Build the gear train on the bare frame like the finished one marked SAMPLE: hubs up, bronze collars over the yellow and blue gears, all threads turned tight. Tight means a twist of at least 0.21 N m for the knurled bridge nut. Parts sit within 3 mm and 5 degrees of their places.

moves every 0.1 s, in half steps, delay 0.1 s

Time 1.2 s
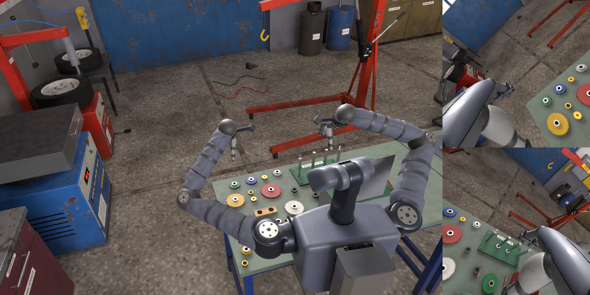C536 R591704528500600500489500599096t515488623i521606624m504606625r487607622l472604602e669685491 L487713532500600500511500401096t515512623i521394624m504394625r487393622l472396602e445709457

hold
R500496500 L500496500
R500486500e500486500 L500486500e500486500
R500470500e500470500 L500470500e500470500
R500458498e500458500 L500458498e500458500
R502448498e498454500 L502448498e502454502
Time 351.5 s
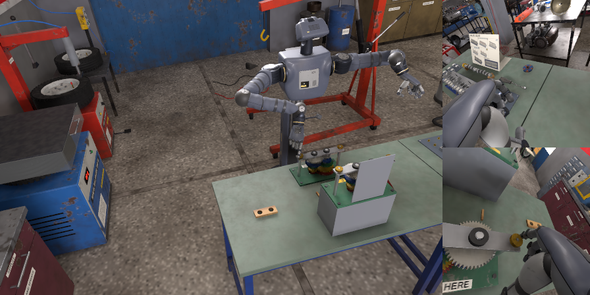C536 R576764592500600500473500404074t515488623i515610622m507544574r490540566l478538559e505697627 L725716625485594469410499543030t516484607i516422608m506457574r490460566l478461559e744696720

R501500465i500499501 L504502499
R532500457i502502500e534494477 L506502499
R557502467e554496465
R562500494e561498466 L500500502e500498502
R557498521
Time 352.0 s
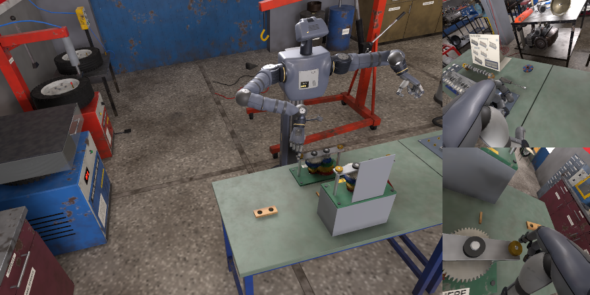C536 R579764586500600500472500404071t515488623i514605624m507544574r490540566l478538559e509696625 L726716625485594469410499543030t516484607i516422608m506457574r490460566l478461559e744697720

R526498530
R490502524
R468504512 L498498498
R462504503
R459502508i497500500
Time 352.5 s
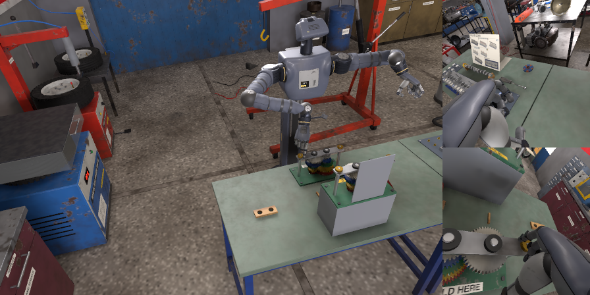C536 R584764590500600499473499404072t515488623i518606624m507544574r490540566l478538559e512696623 L726716625485594469410499543030t516484607i516422608m506457574r490460566l478461559e744696720

R456502515i495498500 L496498501
R455500519i494493502
R456500517i495489504
R476500494i496492503
R501500465i498501500
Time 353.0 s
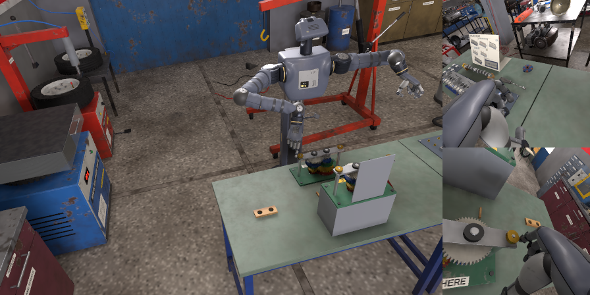C536 R574764593500600499472500404070t515488623i516603625m507544574r490540566l478538559e503696628 L725716625485594469410499543030t516484607i516422608m506457574r490460566l478461559e744696720

R532500457i500504499
R557500467 L504502497
R562500494 L500500502
R558500523i501501500
R527500532
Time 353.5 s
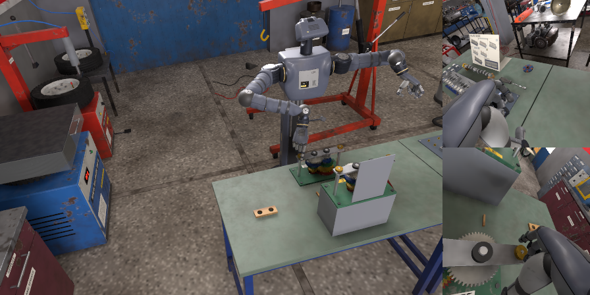C536 R583764586500600500472500404071t515488623i515605624m507544574r490540566l478538559e512696623 L726716625485594469410499543030t516484607i516422608m506457574r490460566l478461559e744696720

R490500522 L498500500
R467502510
R462504503
R461502508i497500500
R456502515i493498500
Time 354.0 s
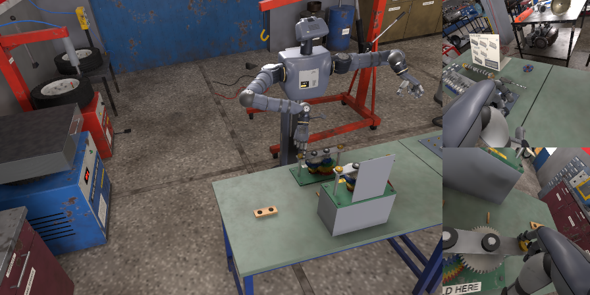C536 R583764590500600499473499404072t515488623i521607624m507544574r490540566l478538559e511697624 L726716625485594469410499543030t516484607i516422608m506457574r490460566l478461559e744696720

R453502519i491494502 L494496503
R452500515i490489503
R474498493i496490503 L496496503
R497498466i501500500
R510500466i502505499 L506502499
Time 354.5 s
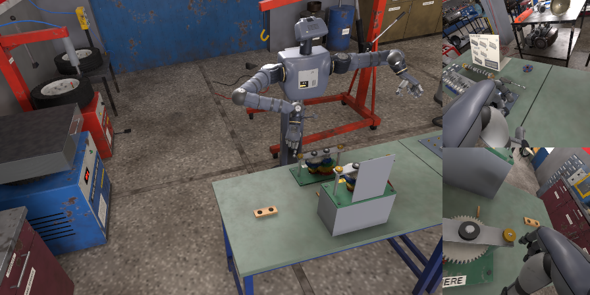C536 R572764592500600499472500404069t515488623i513600625m507544574r490540566l478538559e502696629 L725715625485594469410500543030t516484607i516422608m506457574r490460566l478461559e744696720

L506502499
hold
hold
hold
hold
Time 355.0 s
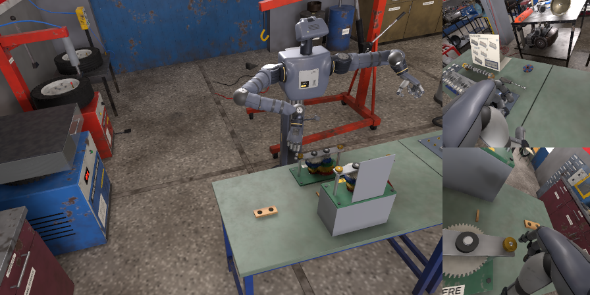C536 R574764588500600500472500404071t515488623i515605624m507544574r490540566l478538559e504696628 L725716625485594469410499543030t516484607i516422608m506457574r490460566l478461559e744696720

R502502498
R500502500 L500502498
R498502500
hold
hold
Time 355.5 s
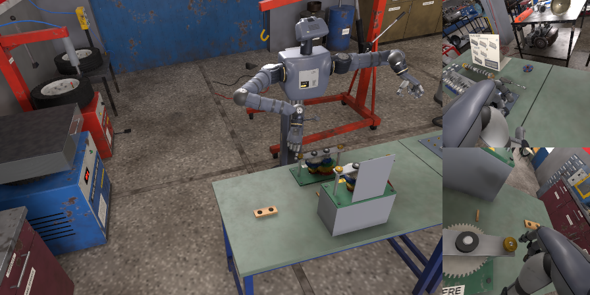C536 R574764587500600500472500404071t515488623i515605624m507544574r490540566l478538559e504696628 L725716625485594469410499543030t516484607i516422608m506457574r490460566l478461559e744696720

hold
R528498488
R557496481e556496465
R567498499e562494463 Le500498500
R555500522
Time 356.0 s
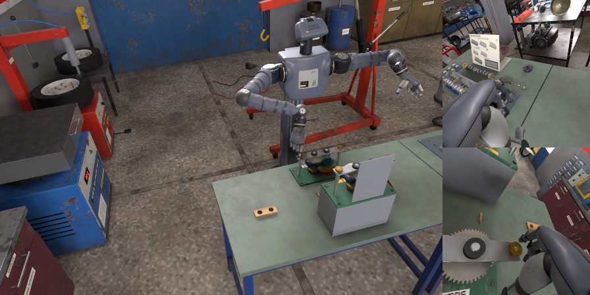C536 R579764585500600500472500404071t515488623i515605624m507544574r490540566l478538559e509696624 L725716625485594469410500543030t516484607i516422608m506457574r490460566l478461559e744696720

R520500529
R484500521
R465502511
R462502505
R461502508i497499500
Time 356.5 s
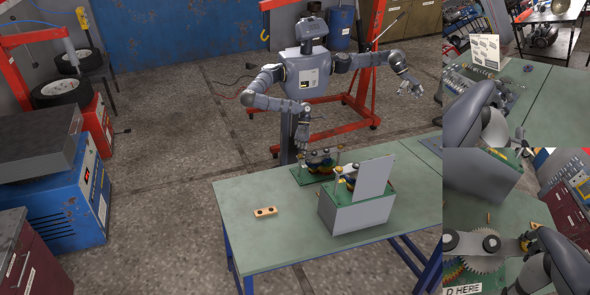C536 R584764590500600499473499404072t515488623i519606624m507544574r490540566l478538559e512696623 L726716625485594469410499543030t516484607i516422608m506457574r490460566l478461559e744696720

R458502514 L498498500
R450502518i492495502
R455500511i494490504
R477498486i495491503
R505498462i499499500
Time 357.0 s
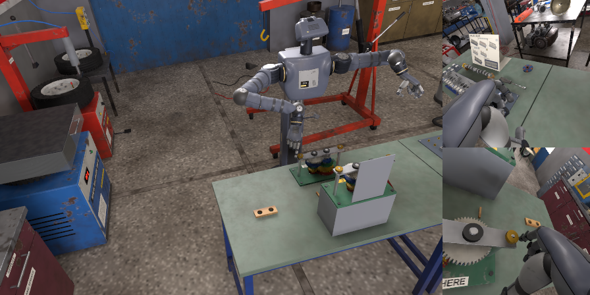C536 R573764592500600500472500404072t515488623i515606624m507544574r490540566l478538559e503696629 L725716625485594469410499543030t516484607i516422608m506457574r490460566l478461559e744696720

R541500459i501502500 L506504499
R562502472
R563500500
R552498525
R518500529
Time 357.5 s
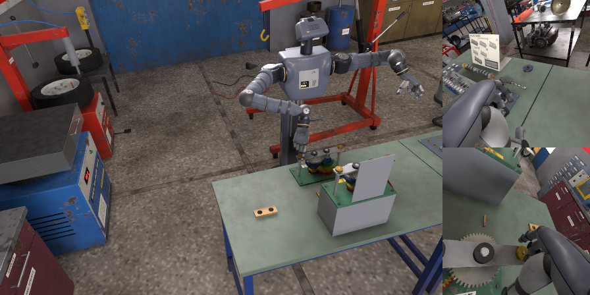C536 R583764585500600500472500404071t515488623i515605624m507544574r490540566l478538559e512696623 L726716625485594469410499543030t516484607i516422608m506457574r490460566l478461559e744696720

R486502521
R465504511
R462502503
R461502508i497499500
R458500516i493498500 L496498501
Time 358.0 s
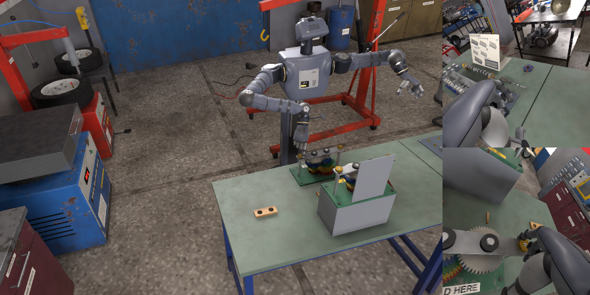C536 R582764590500600499473499404072t515488623i521607623m507544574r490540566l478538559e510696624 L726716625485594469410499543030t516484607i516422608m506457574r490460566l478461559e744696720

R450500518
R453502511i491490503
R477500486i497493502
R505498462i500499501
R541498459i502501500 L506502499
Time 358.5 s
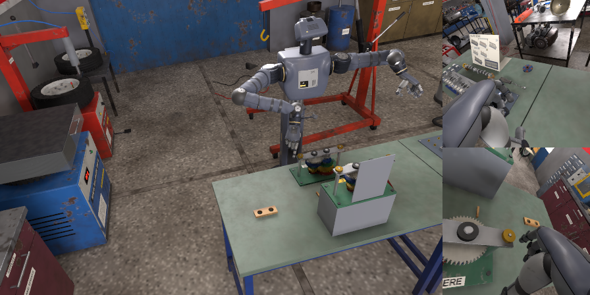C536 R572764591500600500472500404071t515488623i513604624m507544574r490540566l478538559e502696629 L725715625485594469410500543030t516484607i516422608m506457574r490460566l478461559e744696720

R562500472e556496465
R563500500e561496466 Le500500500
R552498525i501501500
R518500529 L498498502
R484504521
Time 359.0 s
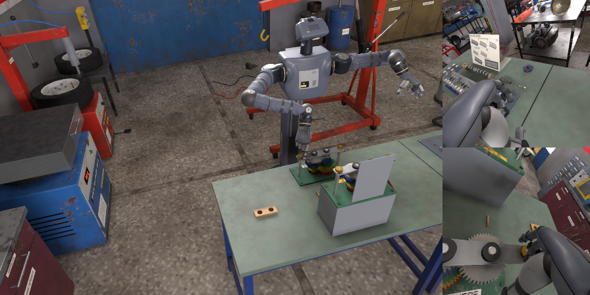C536 R586764587500600500472500404071t515488623i515605624m507544574r490540566l478538559e515696621 L726716625485594469410499543030t516484607i516422608m506457574r490460566l478461559e744696720

R465502509
R462502503
R461502510i497499500 L498498498
R458502516i495497501 L496498501
R450502516
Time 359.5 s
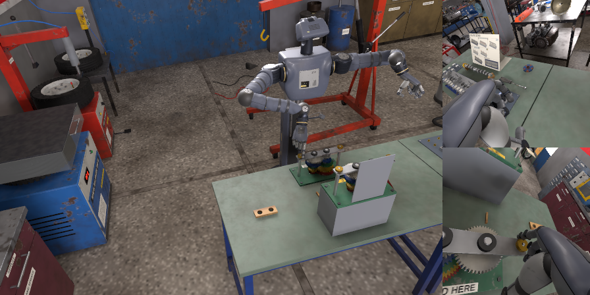C536 R581764590500600499474499403074t515488623i523610623m507544574r490540566l478538559e509696625 L726716625485594470410499543030t516484607i516422608m506457574r490460566l478461559e744696720

R453502511i493489504 L493496503
R477498488i494491503
R501498465i498499500
R510500469i500502499 L508504498
Ri502504499
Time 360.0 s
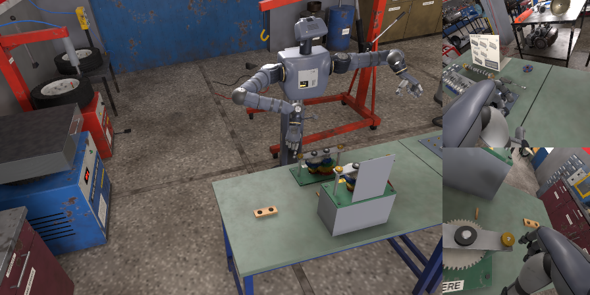C536 R573764589500600500472500404070t515488623i513602625m507544574r490540566l478538559e503696628 L725715625485594469410500543030t516484607i516422608m506457574r490460566l478461559e744696720

hold
Ri501501500
hold
hold
R500500492500498500500t500508501i500492501
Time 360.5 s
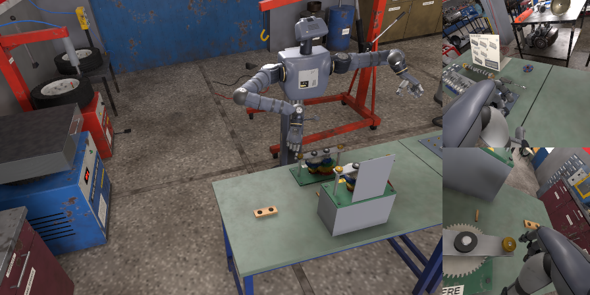C536 R573764587500600500472500404072t515488623i515606624m507544574r490540566l478538559e504696628 L725716625485594469410500543030t516484607i516422608m506457574r490460566l478461559e744696720

R498500488500494500500t500511501i500489501 L500500498
R497498486500488500500t500512501i500488501
R497498484500480500500t500510498i500486492
R501500484500472500500t500511491i500486486
R503500485500468500500t501513484i501487483
